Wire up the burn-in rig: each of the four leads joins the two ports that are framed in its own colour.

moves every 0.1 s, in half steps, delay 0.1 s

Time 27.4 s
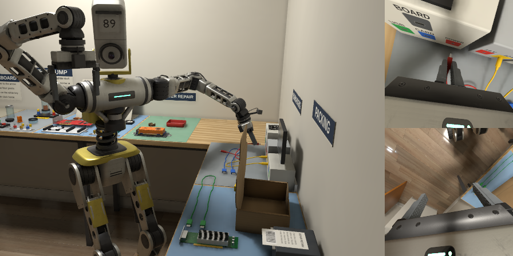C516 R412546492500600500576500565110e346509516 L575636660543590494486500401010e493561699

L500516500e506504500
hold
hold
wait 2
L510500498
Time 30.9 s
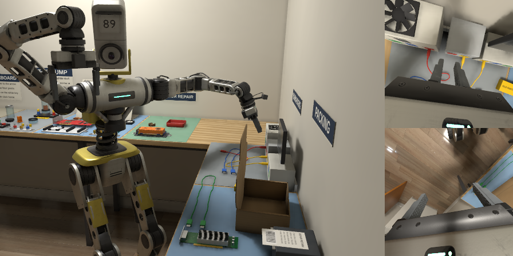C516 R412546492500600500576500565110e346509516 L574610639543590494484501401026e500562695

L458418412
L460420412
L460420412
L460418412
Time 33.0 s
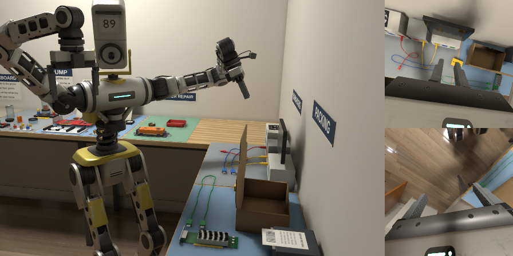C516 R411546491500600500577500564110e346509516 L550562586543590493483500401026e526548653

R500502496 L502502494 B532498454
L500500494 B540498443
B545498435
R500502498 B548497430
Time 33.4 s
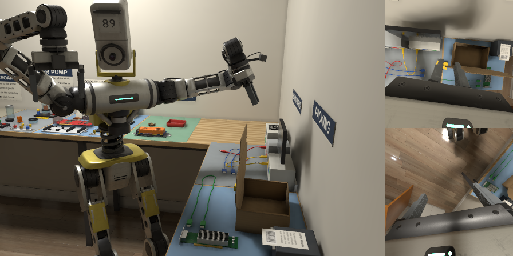C516 R402546479500600500586500552110e342509514 L554562551541590487467501406026e539548625

B549497428
L498500498 B549497428
R498500500 B546497432
B542497438
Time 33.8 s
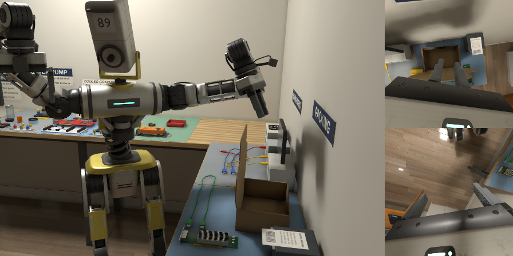C516 R386546465500600500595500532110e335510512 L550562501537590478447501415026e552548577

B536498447
R500498502 L500498504 B529499458
R502498502 B520499471
B510499485
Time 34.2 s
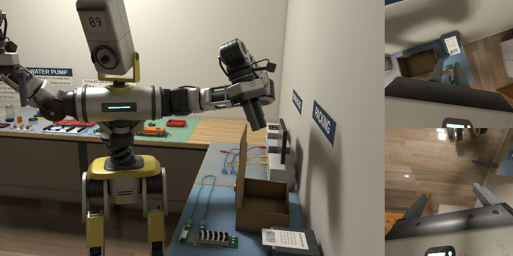C516 R373546457500600500599500517110e330510512 L541562468534590473435501424026e555548540

R502498502 L502498506 B502500498
B499500509
L502500502 B499500519
B500500529
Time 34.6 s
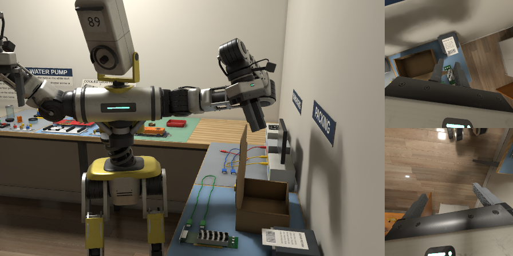C516 R374546456500600500598500517110e330509511 L542562468534590473435501424026e555548536

R500502498 L500502500500498500500 B501500538
R502500500 B501500546
R502500500 L502500502 B500500553
B500500560
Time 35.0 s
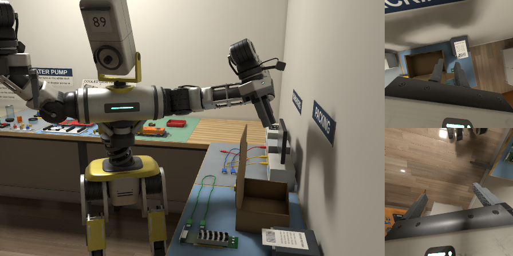C516 R388546450500600500596500530110e336509500 L553562483537590477446501416026e557548550

B500500566
R502500500 B500500571
B500500575
L500500502 B500500578
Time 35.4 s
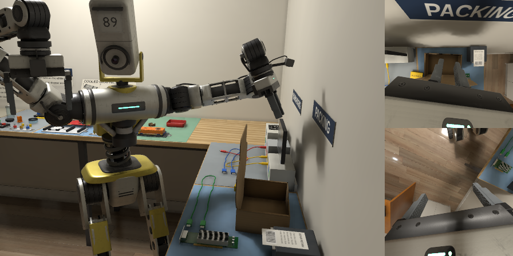C516 R411546444500600500587500549110e350509483 L566562511541590486465501406026e556548576

B500500579
B500500579
L500500500 B500500578
B500500575
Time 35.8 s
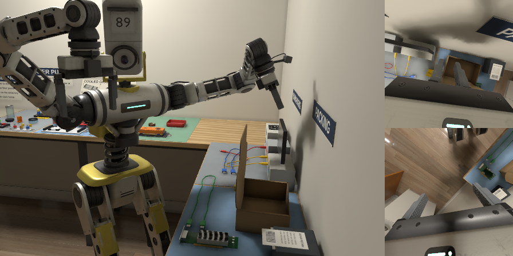C516 R440546443500600500573500569110e370509466 L573562546543590496488501401026e548548607

B500500571
B500500567
B500500562
B500500555
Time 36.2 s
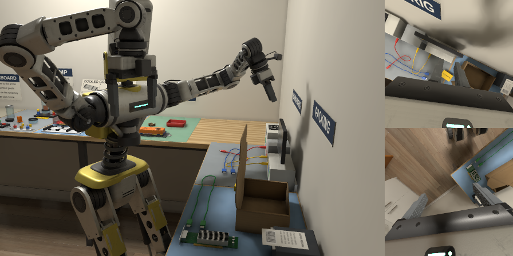C516 R465546449500600500556500583110e393509456 L573562578543590505510501401026e534548633

L500500498 B500500547
B500500538
R498500498 B500500529
L500500498 B500500520
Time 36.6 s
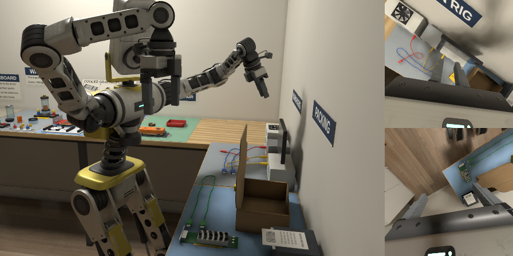C516 R479546455500600500545500590110e408509452 L569562597542590511524501403026e522548648

B500500511
R498500498 L502500498
hold
hold
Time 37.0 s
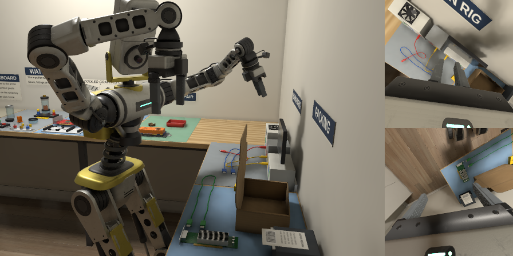C516 R482546456500600500542500591110e412509451 L568562601542590512526501404026e519548651

hold
hold
L496508508500492500500
L492520520500482500500e488500514
L486538538500466500500e480504524
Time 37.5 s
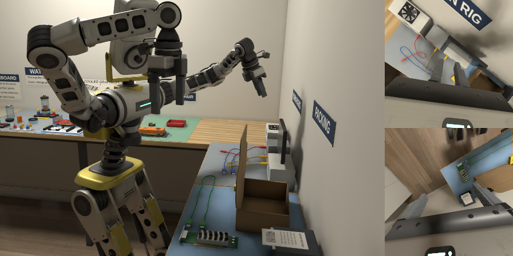C516 R482546456500600500542500591110e412509451 L568563601541590513529501404026e519548651

L478552554500450500500
L472564566500438500500
L470570570500434500500e468516534
L468572572500432500500e464510534
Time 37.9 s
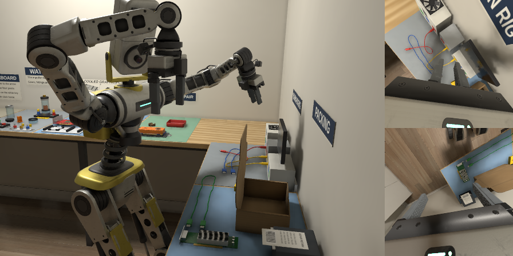C516 R482546456500600500542500591110e412509451 L563574613534590527560501420026e514552657

L466572570500430500500e468510528
L466574570500430500500e470520526
L468572568500430500500e472526524
L466572568500430500500e470526522
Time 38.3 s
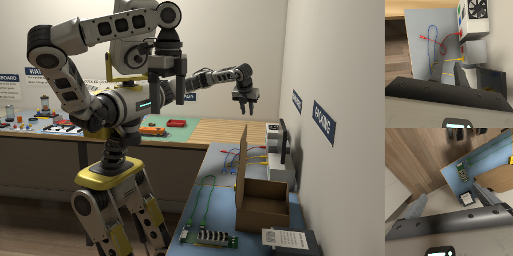C516 R482546456500600500542500591110e412509451 L556590628516590540592500461026e506555664

L466572568500432500500
L466572566500432500500
L466572566500430500500
L466572564500430498500
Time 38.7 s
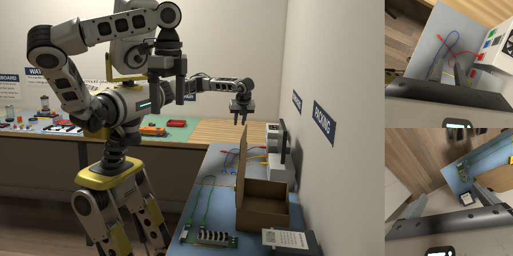C516 R482546456500600500542500591110e412509451 L549606643493590543599501513026e500561669

L466572562500432500500
L468572562500434500500
L470572558502434500500
L474570550502444500500
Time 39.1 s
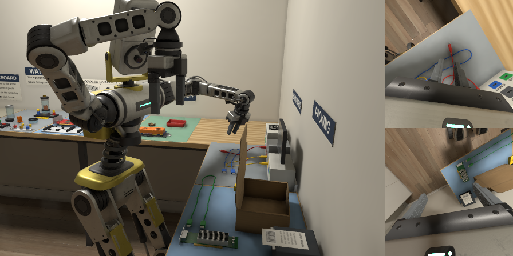C516 R482546456500600500542500591110e412509451 L541622658473590534579501562026e493564672

L480564538500456500500
L488548522500474498500
L496530508500490498500
L500514502
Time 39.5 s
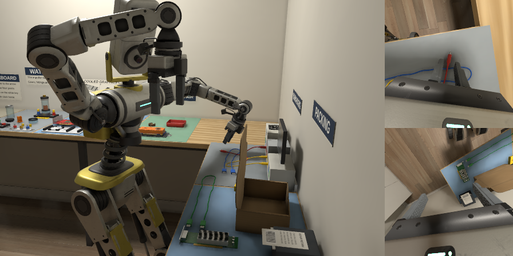C516 R482546456500600500542500591110e412509451 L537636666463590523553500585026e491565673

L500504500
hold
hold
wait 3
L502500498
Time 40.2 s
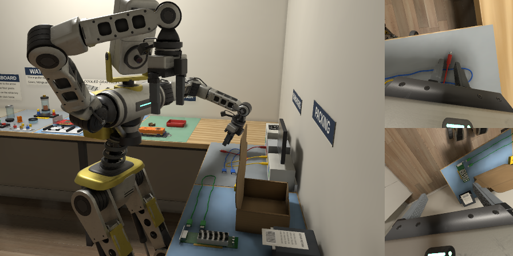C516 R482546456500600500542500591110e412509451 L537638666463590523552500585026e492565673

hold
hold
hold
L496508504
L494518506
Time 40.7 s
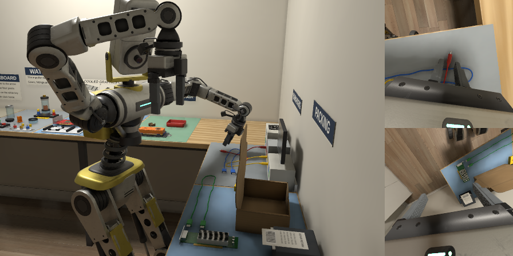C516 R482546456500600500542500591110e412509451 L537638666463590523553500585026e492565673

L492532510
L490542510500502500500
L492542506
L498534502
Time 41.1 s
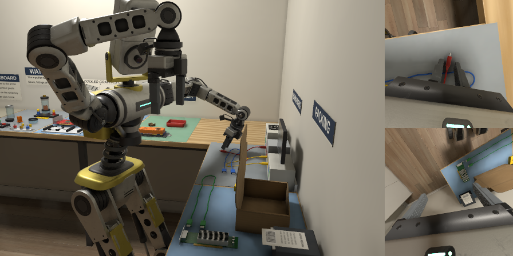C516 R482546456500600500542500591110e412509451 L535645668463590523553500585026e492565673

L500520500
L500508500
hold
hold
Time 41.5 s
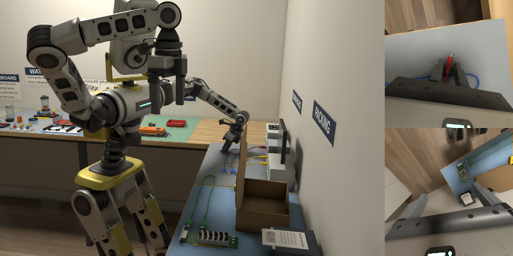C516 R482546456500600500542500591110e412509451 L535649668463590523553500585026e494565672

L500504500500500500474
hold
hold
hold
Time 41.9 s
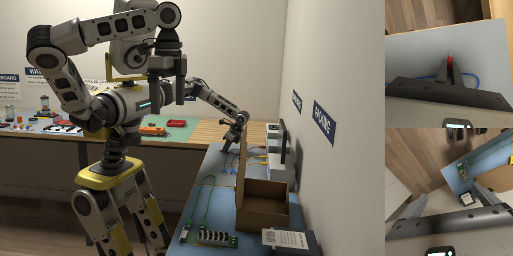C516 R482546456500600500542500591110e412509451 L535649668463590523553500585010e494565672

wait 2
L500490502500502500500
L502474500500506500500
L510458496500524500500
L518450490500544500500
